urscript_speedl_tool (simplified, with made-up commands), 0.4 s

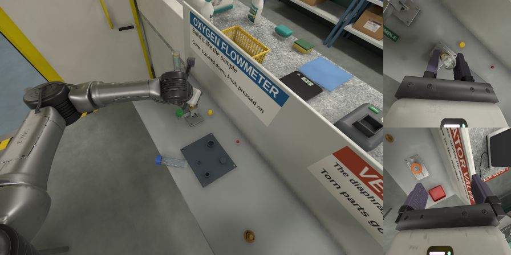R 413 265 -157, 18 88 43, 90 -33 30, 94. L 2 493 431, 28 81 51, 87 0 -49, 33. Base. Head 30 59. Camera 633, 0 86 51, 100 0 0

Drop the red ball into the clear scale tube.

right: speedl(in_tool([0.000, 0.000, 0.000, 0.00, 0.00, 0.00]), a=5)
right: rq_move(0)
left: speedl(in_tool([0.004, 0.042, -0.088, 0.04, 0.01, -0.06]), a=5)
left: rq_move(165)
set_base([0.000, 0.000, 0.000])
set_head([0.00, 0.00])
